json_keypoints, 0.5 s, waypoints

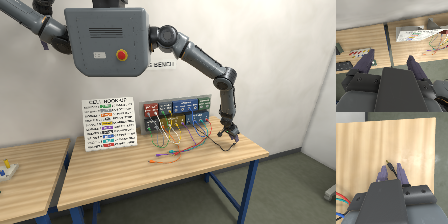R 239 -726 62, 26 -46 -85, -87 -50 0, 29. L 243 438 685, 10 -2 -99, 2 -100 2, 94. Base. Camera -850 -263 714, 93 2 -38, 2 -100 0
{"right": {"points": [207.6, -671.4, 164.1, 259.9, -714.3, 62.0, 217.6, -738.5, 62.2]}, "left": {"points": [230.3, 439.9, 804.0, 243.5, 381.1, 685.6, 241.7, 495.1, 683.7]}, "base": [0.0, 0.0, 0.000]}

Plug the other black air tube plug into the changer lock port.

{"right": {"points": [191.0, -697.9, 171.0, 256.5, -713.0, 69.0, 231.7, -751.4, 69.0]}, "left": {"points": [230.3, 439.8, 804.0, 243.6, 381.0, 685.6, 241.7, 495.0, 683.7]}}
